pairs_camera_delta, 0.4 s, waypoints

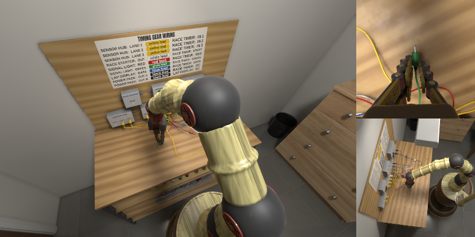R -108 129 857, -1 67 74, -100 -5 4, 12. Base. Head -22 48. Camera 778, 0 -67 -74

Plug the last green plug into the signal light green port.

position x=+2 y=-48 z=-37 rotation rx=-1.2 ry=+18.6 rz=+21.0 grip=-12 | base forward=+0 left=+0 turn_left=+0.0 | head pan=+0.2 tilt=+0.0
